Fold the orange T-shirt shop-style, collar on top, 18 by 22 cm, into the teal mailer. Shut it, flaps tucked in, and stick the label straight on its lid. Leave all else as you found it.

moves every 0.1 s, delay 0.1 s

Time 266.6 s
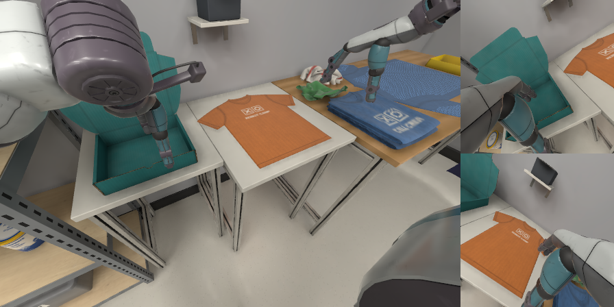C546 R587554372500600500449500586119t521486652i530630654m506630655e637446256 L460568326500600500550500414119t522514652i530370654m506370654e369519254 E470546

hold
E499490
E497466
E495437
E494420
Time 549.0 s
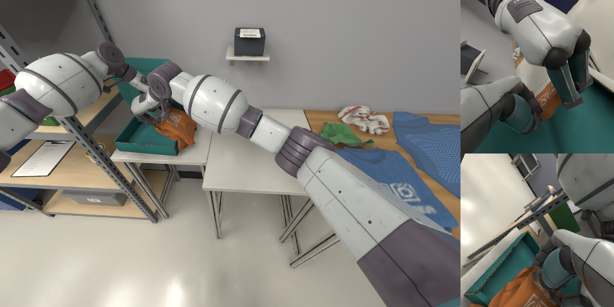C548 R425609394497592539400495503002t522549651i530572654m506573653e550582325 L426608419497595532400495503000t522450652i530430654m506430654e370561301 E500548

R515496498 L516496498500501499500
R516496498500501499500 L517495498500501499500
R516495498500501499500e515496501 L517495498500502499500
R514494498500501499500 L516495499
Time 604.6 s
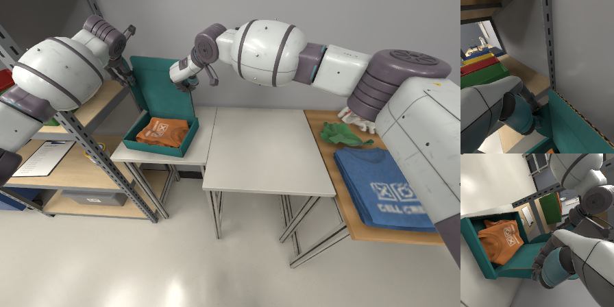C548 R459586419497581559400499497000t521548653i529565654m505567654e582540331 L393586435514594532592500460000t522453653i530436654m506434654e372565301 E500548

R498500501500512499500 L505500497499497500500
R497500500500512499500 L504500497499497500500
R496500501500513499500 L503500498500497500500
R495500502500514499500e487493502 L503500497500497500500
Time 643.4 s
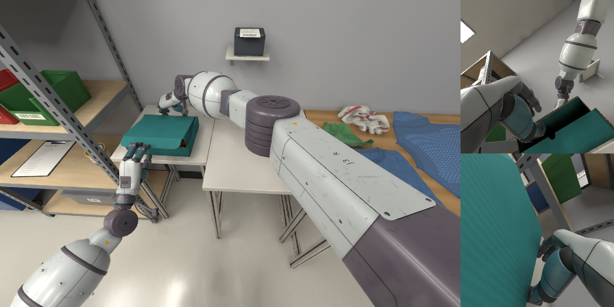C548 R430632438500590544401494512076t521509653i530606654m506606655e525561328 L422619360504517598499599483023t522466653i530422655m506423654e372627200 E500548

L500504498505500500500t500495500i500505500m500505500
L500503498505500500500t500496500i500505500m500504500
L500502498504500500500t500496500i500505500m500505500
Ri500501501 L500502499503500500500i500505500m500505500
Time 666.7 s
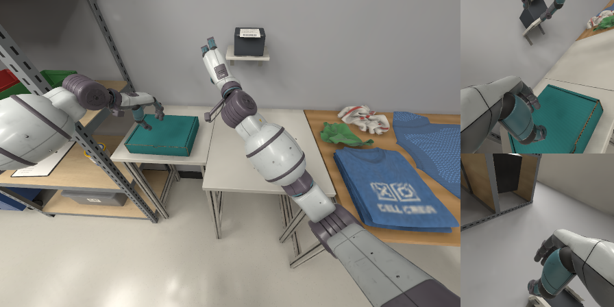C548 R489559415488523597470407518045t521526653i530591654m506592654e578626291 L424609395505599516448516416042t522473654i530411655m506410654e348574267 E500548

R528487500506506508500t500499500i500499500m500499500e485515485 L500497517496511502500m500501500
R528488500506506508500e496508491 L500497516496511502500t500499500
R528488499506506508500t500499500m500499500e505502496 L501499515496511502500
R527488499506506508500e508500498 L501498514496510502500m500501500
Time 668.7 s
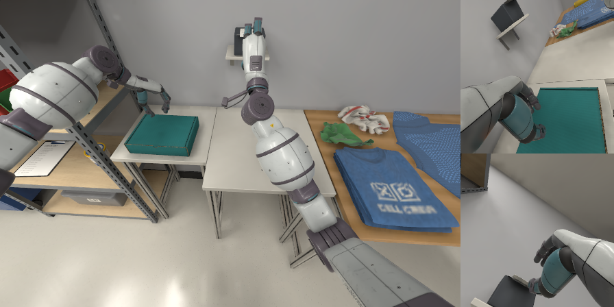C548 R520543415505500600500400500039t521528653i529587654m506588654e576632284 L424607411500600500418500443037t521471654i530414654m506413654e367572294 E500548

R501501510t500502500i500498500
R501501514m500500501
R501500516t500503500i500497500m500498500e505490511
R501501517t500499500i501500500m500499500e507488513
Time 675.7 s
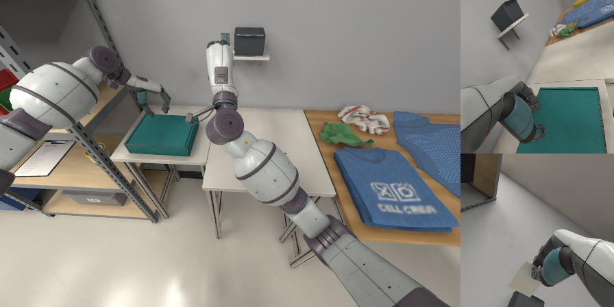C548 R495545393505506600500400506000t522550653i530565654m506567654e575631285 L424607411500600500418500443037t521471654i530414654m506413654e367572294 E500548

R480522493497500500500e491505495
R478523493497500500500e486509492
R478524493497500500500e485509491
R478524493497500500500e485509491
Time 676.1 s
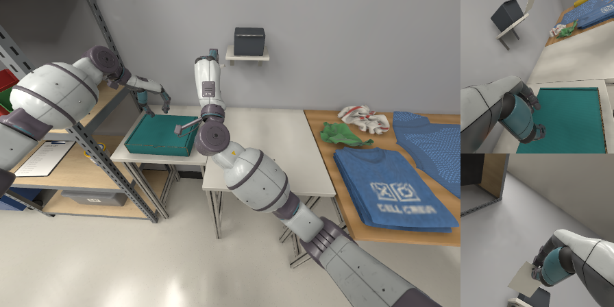C548 R487555390506510599500401510000t522550653i530565654m506567654e572633284 L424607411500600500418500443037t521471654i530414654m506413654e367572294 E500548

R478525493497500500500e485509490
R478526493496500500500e485508490
R478526494496500500500e485508490
R478526494496499501500e486508490
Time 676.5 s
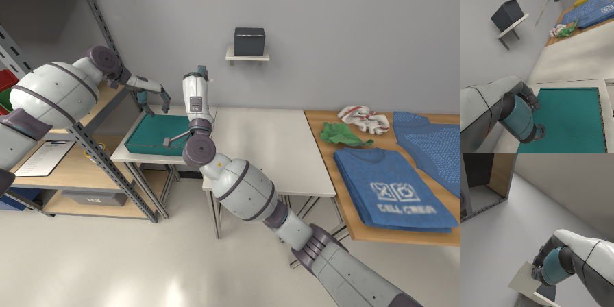C548 R477565387505515599500401515000t522550653i530565654m506567654e566636280 L424607411500600500418500443037t521471654i530414654m506413654e367572294 E500548

R479527494497499501500e486507491
R479525494497500500500
R480525495497500500500
R480525495497500500500
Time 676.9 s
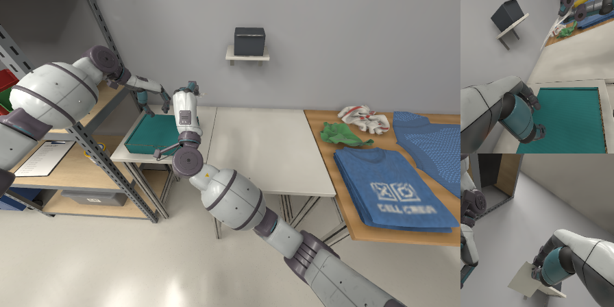C548 R469576384505519598501402519000t522550653i530565654m506567654e560639276 L424607411500600500418500443037t521471654i530414654m506413654e367572294 E500548

R482524496497500500500
R483522496497500500500e490503495
R484520496497500500500
R485519496497500500500
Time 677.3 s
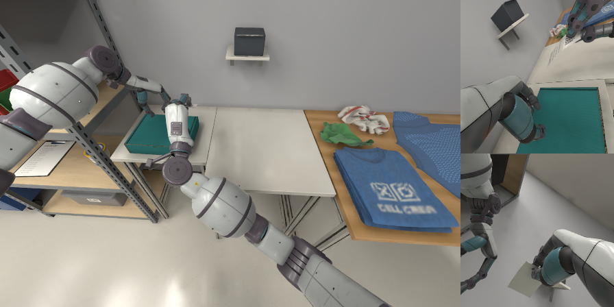C548 R461586382505523597501403523000t522550653i530565654m506567654e554641273 L424607411500600500418500443037t521471654i530414654m506413654e367572294 E500548

R487517497
R489515498498499500500
R491512498498499500500
R493510498498500500500t502514495m500494497
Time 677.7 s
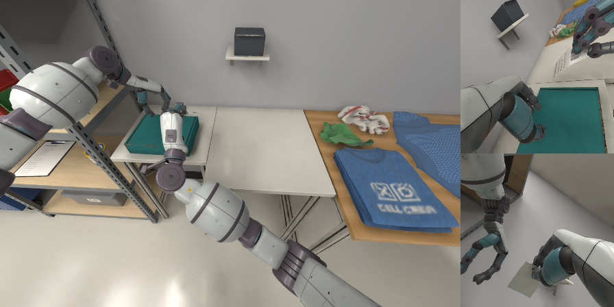C548 R456593381504526596501403526000t522550653i530565654m506567654e551642271 L424607411500600500418500443037t521471654i530414654m506413654e367572294 E500548

R495507499
R496505500
hold
hold
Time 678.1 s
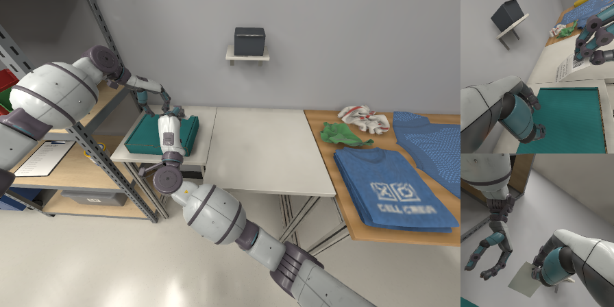C548 R454595381505527596501404527000t522550653i530565654m506567654e549643270 L424607411500600500418500443037t521471654i530414654m506413654e367572294 E500548

hold
R499500500 L500500501t500499499i500501500m500501500
R496501500
R493503501499500501500 L500500501t500497499i500501500
R490504501 L500500501t500494499i500503499
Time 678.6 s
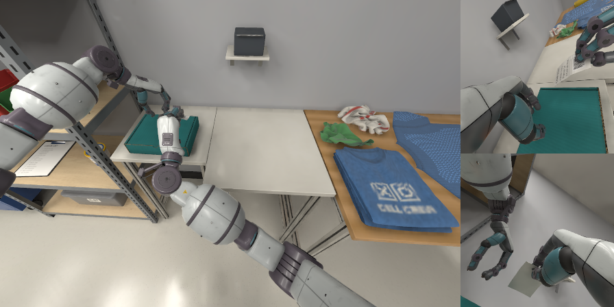C548 R453596381505527596501404527000t522550653i530565654m506567654e548643269 L424607412500600500418500443035t522470653i530415654m506414654e367572294 E500548

R486505501500501501500e489497504 L500500502500501500500t500499500i500501500m500501500
R484506502500501501500e492492512 L501500502t500499500i500502500
R483507503499501501500e494489519 L501500503500502500500t500502501i500499501
R482507503e494487522 L501500503t500500501i501500500
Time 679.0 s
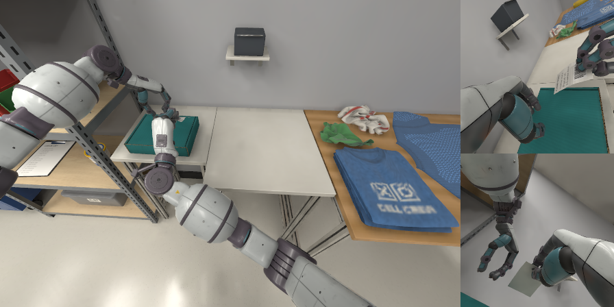C548 R447598382505528596503404528000t522550653i530565654m506567654e544641272 L424607412500600500418500443031t522467652i530416654m506415654e368572295 E500548

R480509503499501501500e493486522 L501501503500502500500t500494499i500504499m500502500
R480509504499501501500e491484522 L501500503500502500500t500499500i500502500
R480509504499501501500e490484522 L501500504500502500500t500498500m500501500
R481508504498501501500e490484521 L501500504500502500500t500502501
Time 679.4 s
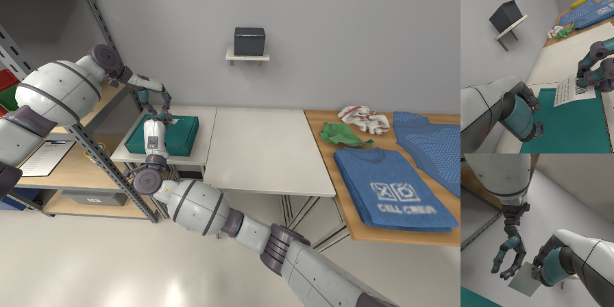C548 R439602383506529596505404528000t522550653i530565654m506567654e541635281 L424607414500600500416500446026t522465653i530418654m506417654e369572297 E500548

R482508504e490484520 L502500504500502500500t500500501i500501500
R484507504e491484518 L501500504500502500500t500496499i500504499m500502500
R487508504e492486514 L501500504500502500500t500499500i500501500
R490507505498500501500e493489512 L501500504500502500500m500501500
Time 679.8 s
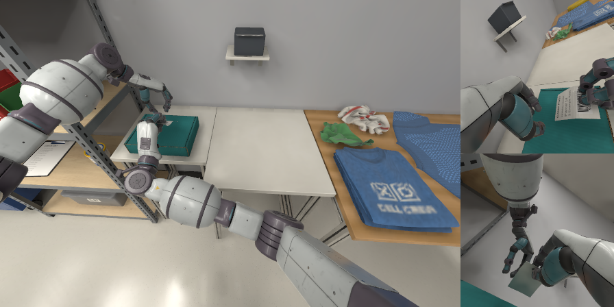C548 R432605385507530595506405529000t522550653i530565654m506567654e537629289 L425608415500600500414500448024t522463653i530420654m506418654e371572299 E500548

R491506506e493490510 L501500504500503500500t500501500
R493506506e494491510 L501501503i500501500m500501500
R493505508499500500500e495489510 L501499503500502500500t500498500m499500500
R494505510e495489510 L501501502500502501500t500494499i500503499m500501500
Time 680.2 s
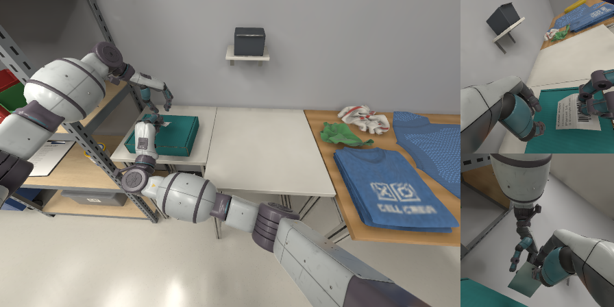C549 R429608387507531595507405530000t522550653i530565654m506567654e535624293 L425607417501600500413501451024t521464653i530420654m506419654e373571301 E500548

R494504512499500500500e494488511 L501500503500502500500t500499500i500501500m500502500
R495505512498500500500e495489511 L501500503500502500500t500499500i500502500m500501500
R495506512e495489510 L501500502500502500500t500502501i500499501
R495505513e494488510 L501500502t500501500
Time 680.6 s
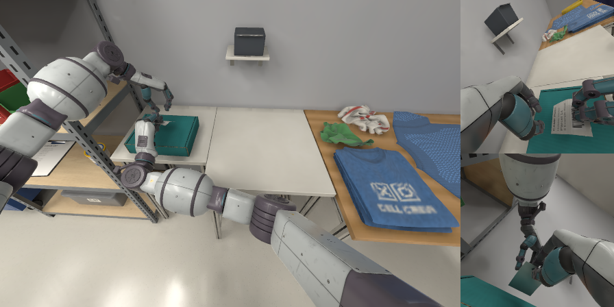C548 R426610392507532594507406532000t522550653i530565654m506567654e532619298 L426607418500600500411500454020t521461653i530422654m506420654e375571302 E500548

R495505512499500500500e494488509 L500500501500501500500t500496499i500502499m500502500
R496504511e495489509 L500500501500502500500t500501500i500501500
R496504510e496489508 L500500500t500501500
R497505509499500500500e497490508 L500501500
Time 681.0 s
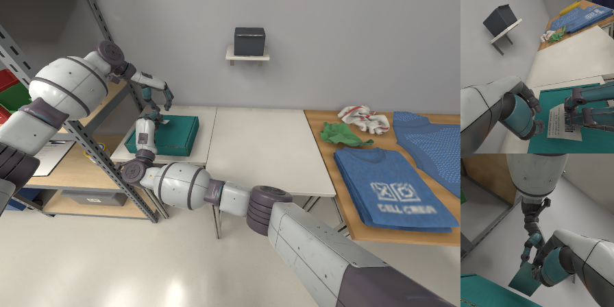C548 R424612397507533594507406533000t522550653i530565654m506567654e530615302 L426607418500600500410500456018t521461653i530422654m506422654e376571303 E500548

R499505507e498491507 L500502499500501500500
R499505503e499492506 L500504499
R499504501e500492505 L500504499500501500500
R499506500e500494505 L500505498
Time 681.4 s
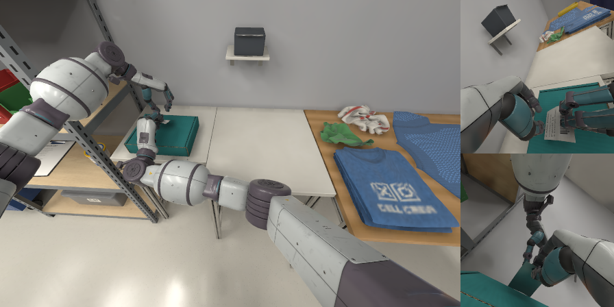C548 R424614399507533594507406533000t522550653i530565654m506567654e528611305 L426609418500600500410500457020t521462653i530422655m506422654e376571303 E500548

R499506499e501495504 L500506498500501500500
R500505498e501495504 L499507498
R500505497e501497502 L499506498500501500500
R500506497 L500507497
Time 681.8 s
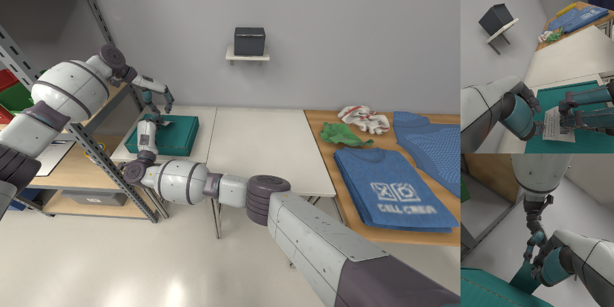C549 R424616398507534594507406533000t522550653i530565654m506567654e528608306 L426611417500600500409500458020t521462653i530422655m506422654e376572303 E500548

R500505497 L500507498500501500500
R500504498 L500506498500501500500
R500505498499500500500 L500506498500501500500t500499500i500502499
R499505498 L500506498t501495499i500505499m500501500
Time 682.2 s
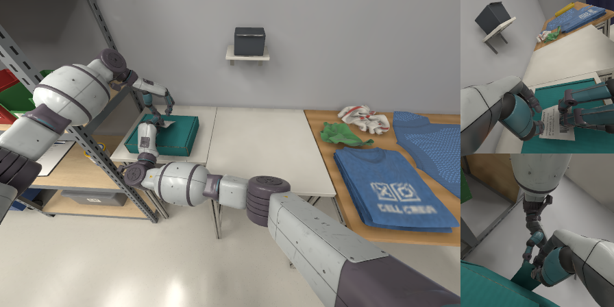C548 R424618397507534594507406533000t522550653i530565654m506567654e528609306 L426614416500600500409500459020t521462653i530422655m506422654e376573302 E500548

R500505498 L500506498500501500500t500501500i500501500m500499500
R500505499 L500505498t500498500i500501500m500501500
R500504499499500500500 L500505499t500502501i500497501
R499503499 L500504499i500498500
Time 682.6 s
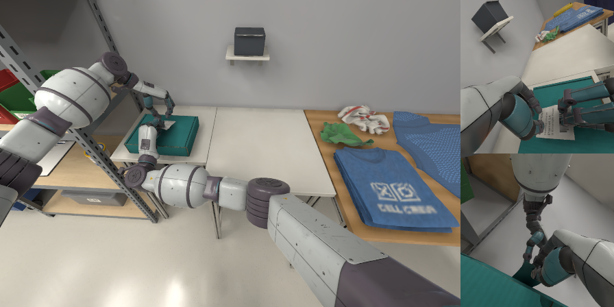C548 R424621397507535594507406534000t522550653i530565654m506567654e528610305 L426616416500600500408500460016t522460653i530425654m506422654e376574301 E500548

R500503499
L500501499
hold
L500501500
hold
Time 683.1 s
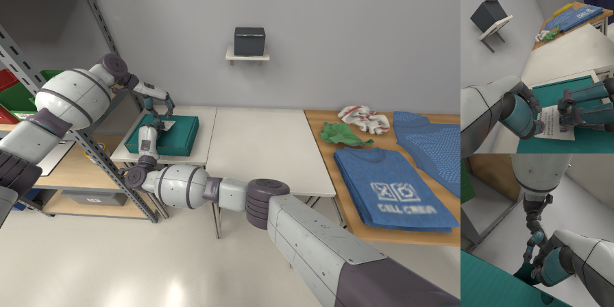C548 R423621396507535593507407535000t522550653i530565654m506567654e528610305 L426617415500600500408500460018t522462653i530423654m506423654e375575301 E500548

hold
L500501500
L500502500
R500501500 L501504500
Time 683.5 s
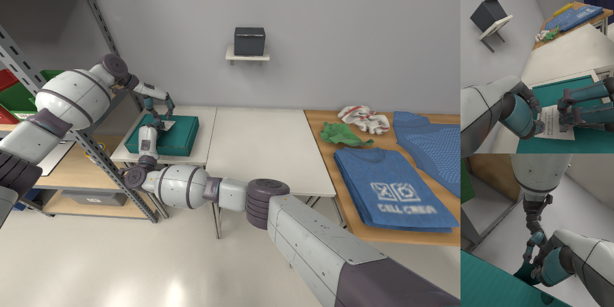C548 R423621396507535593507407535000t522550653i530565654m506567654e528610305 L426617415500600500408500460018t522462653i530423654m506423654e375575301 E500548

L501505500
R500501501 L501507500e499499499
L500507500
L500507499
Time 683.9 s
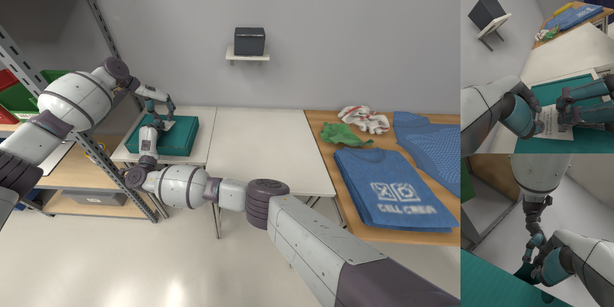C548 R424622397507535593507407535000t522550653i530565654m506567654e528610305 L426620415500600500408500460018t522462653i530423654m506423654e375576301 E500548

R500501500 L501508499
L501507500
R500501501 L500506500
Rt503515495 L500505500
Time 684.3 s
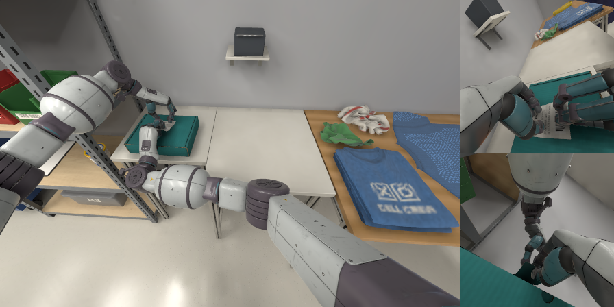C548 R424622397507535593507407535000t522550653i530565654m506567654e528610305 L426623415500600500408500460018t522462653i530423654m506423654e376577300 E500548

L500504500
L500504500
L500504500
L500505500
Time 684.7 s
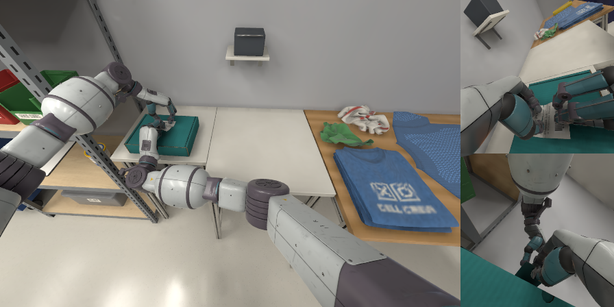C548 R424622397507535593507407535000t522550653i530565654m506567654e528610305 L426624415500600500408500460018t521461653i530423654m506423654e376577300 E500548

Lt501500500
hold
L499504499
hold
Lt502501501
Rt502511496i499493497m500496498 Lt502502501
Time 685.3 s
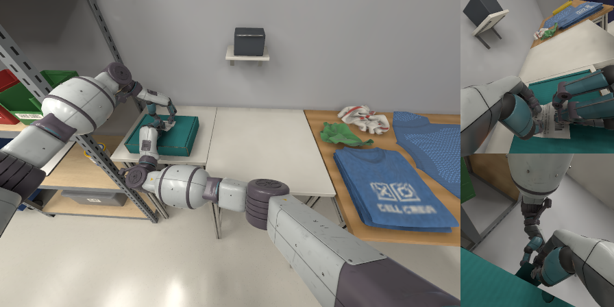C548 R424622397507535593507407535000t522550653i530565654m506567654e528610305 L426624415500600500408500460017t520460653i530423654m506423654e376577300 E500548

Rt501504499i500497499m500499499
Rt500499500i500501500m500501500
Lt503503501
Rt500499500i500501500m500501500
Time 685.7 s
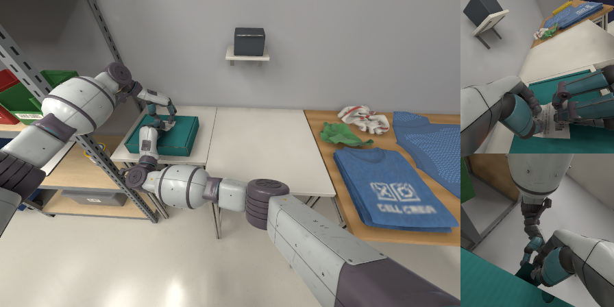C548 R423622397507535593507407535000t522549653i530566655m506568654e528610305 L426624415500600500408500460016t520460653i530423654m506423654e376577300 E500548

Rt500499500i500501500m500501500
Rt500498500i500502500m500502500 Lt503503501
Lt503504501
Rt500499499
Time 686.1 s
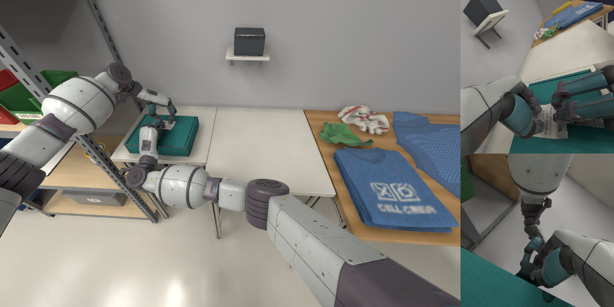C548 R424622397507535593507407535002t522546654i530568655m506569654e528610305 L426624415500600500408500460017t521461653i530423654m506423654e376577300 E500548

hold
Ri500501500m500501500
R500499500t500498500i500502500m500502500
hold
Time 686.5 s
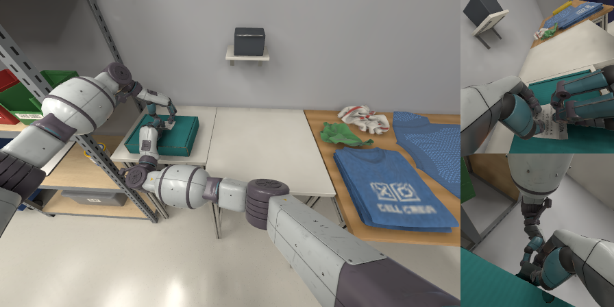C548 R424622397507535593507407535004t522545653i530569655m506570654e528610305 L426624415500600500408500460018t523462654i530423654m506423654e376577300 E500548

R500499500t500496500i500505500m500504500 Lt500502500
Rt500496500
Lt499502500
Rt500498500 Lt499501500
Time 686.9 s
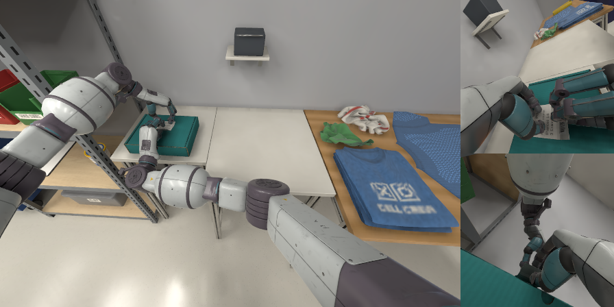C548 R424622397507535593507407535013t522540653i530574655m506574654e528610305 L426624415500600500408500460019t523462653i530423654m506423654e376577300 E500548

R499499499499500500500 Lt499498499
R499499497t499500500 Lt499494499i500503500m500501500
R499500494 Lt499492498i500504499m500502499
R500501492t500501500 Lt500492498
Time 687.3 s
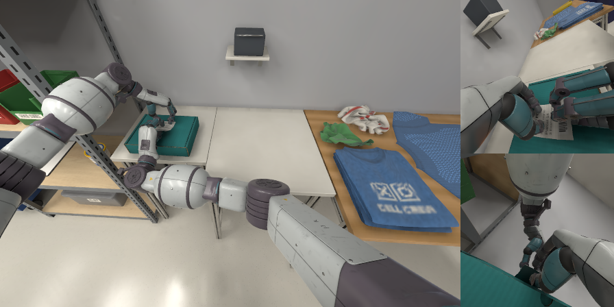C548 R423621396507536593507407536015t521539653i530575655m506575654e528610305 L426624415500600500408500460014t522459652i530424654m506423654e376577300 E500548

R499500489499500500500t500502500 Lt500496499
R499500487 Lt500500501
R499500485499500500500t500502500e503502499 Lt500502501i500498501m500500501
R499500484499500500500t500502500 Lt500503501
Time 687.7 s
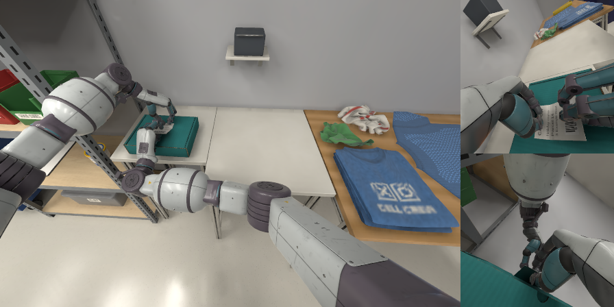C548 R423622391507537593507407537015t521540653i530575655m506575654e529612304 L426624415500600500408500460007t523454652i530427653m506425653e376577300 E500548

R498499484 Lt498508501i500496501m500498501
R498500484499500500500t500502499 Lt498508502i500497501
R498499485499500500500t500503499 Lt497508502
R499499486
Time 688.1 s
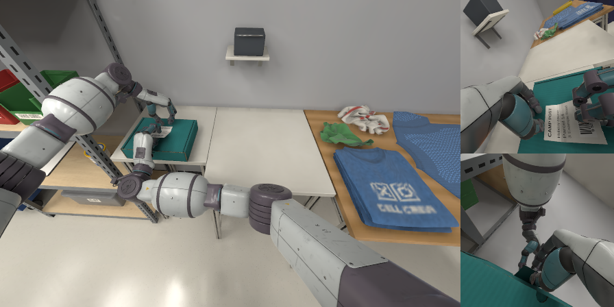C548 R422621385506538592507408538014t521540653i530575655m506575654e530614303 L426624415500600500408500460017t522461653i530424654m506423654e376577300 E500548

R499500487499500500500
R499501490 Lt498502500
R499501494499500500500
R499500497
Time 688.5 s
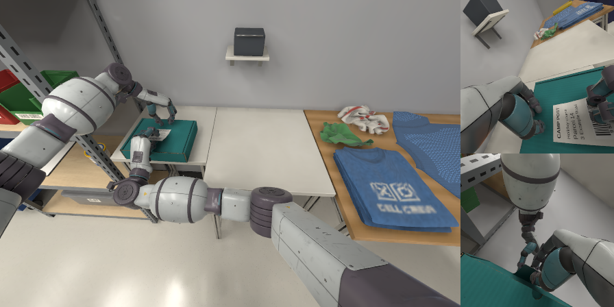C548 R422621380506539592507408539012t521542653i530575655m506575654e531615301 L426624415500600500408500460019t522462654i530423655m506423654e376577300 E500548

Rt500499500 Lt498501500
hold
R500501500
Re500498502
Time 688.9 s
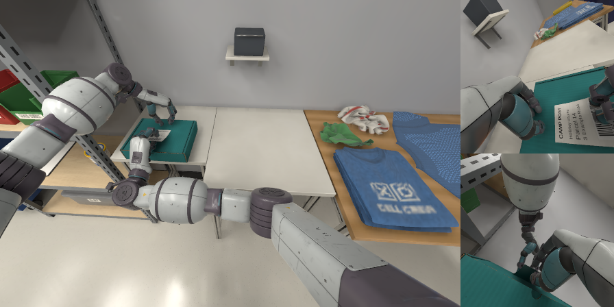C548 R422621379506540592507408539012t521542653i530575655m506575654e531616301 L426624415500600500408500460019t522462653i530423655m506423654e376577300 E500548

Lt498500500
Rt500499501
Lt498500500
hold
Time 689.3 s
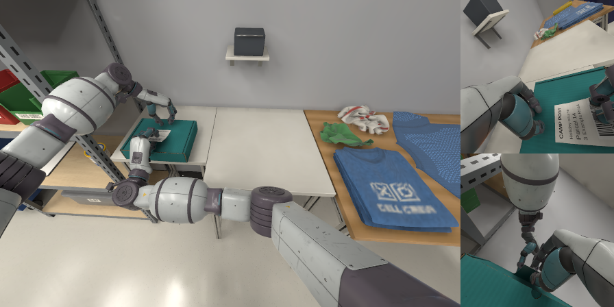C548 R422621379506540592507408539013t521541653i530575655m506575654e531615302 L426624415500600500408500460019t522462653i530423655m506423654e376577300 E500548

Lt498500500
R499501500
hold
Lt498499500
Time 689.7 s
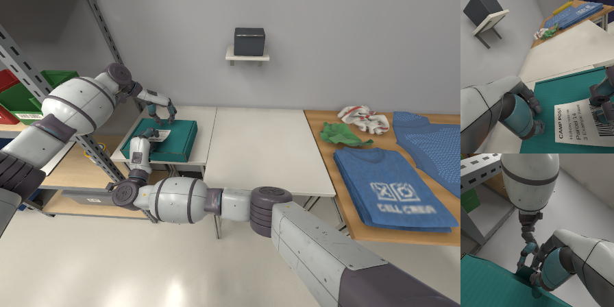C548 R422621379506540592507408539013t521541654i530575655m506575654e531615302 L426624415500600500408500460019t521462653i530423655m506423654e376577300 E500548

Rt500500499
hold
L500502501
L500501501
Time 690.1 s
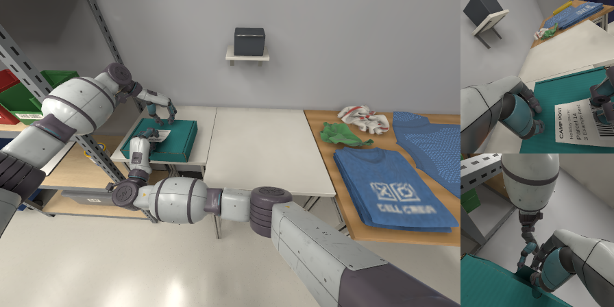C548 R422621379506540592507408539013t521541653i530575655m506575654e531615302 L426624415500600500408500460018t521461654i530423655m506423654e376577300 E500548

Rt500501500 L500498501
L500495500t499500499
R500499501 L500491500t501500500
R500497501 L500489500
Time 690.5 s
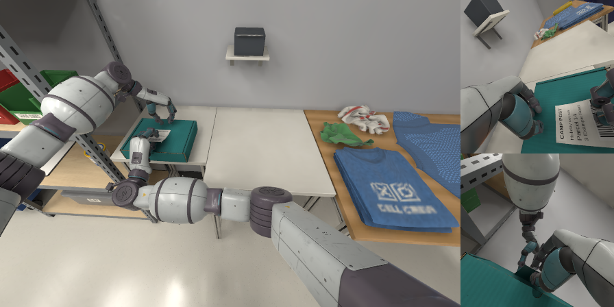C549 R422622379506540592507408539013t521541653i530575655m506575654e531615301 L426623415500600500408500460018t520461653i530423655m506423654e376577300 E500548

R500495501 L500487500
R500493502 L501488500t501500500
R500491503500501500500 L501488500
R500490503t500499501 L500489500
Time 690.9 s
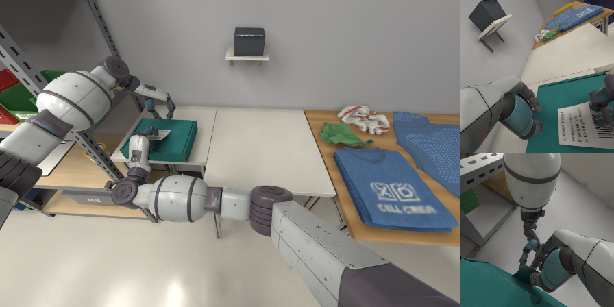C548 R422619380506540592507408539012t521542653i530575655m506575654e531615302 L426618415500600500408500460018t521461653i530423655m506423654e375575300 E500548

R500489504 L500491500
R501490504 L500493500
R501492505 L500495500
R500494505e499495505 L500496500
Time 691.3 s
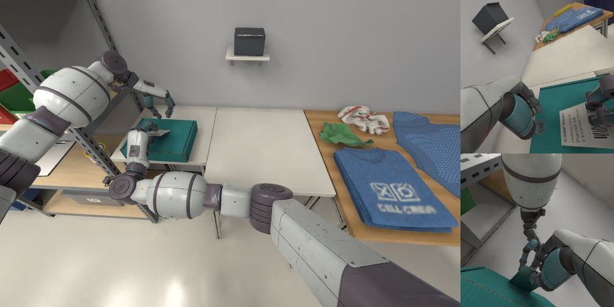C548 R422615381507540591508408539013t521541654i530575655m506575654e531613303 L426614415500600500408500460018t521461653i530423655m506423654e375574301 E500548

R500496505500501500500e498495504 L500498499500501500500
R500498505 L500498499
R500500506500501500500 L500498498
R500500507t501501499 L500498498
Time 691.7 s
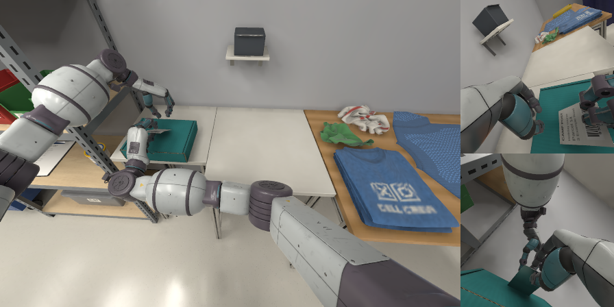C548 R422613384508540591508408539013t521541654i530575655m506575654e530612304 L426613415500600500408500461018t521461653i530423655m506423654e375573301 E500548

R500500508500501500500 L500498497500501500500
R500501509 L499498497
R500501508500501500500 L499499497500501500500
R500501507 L499499497500501500500
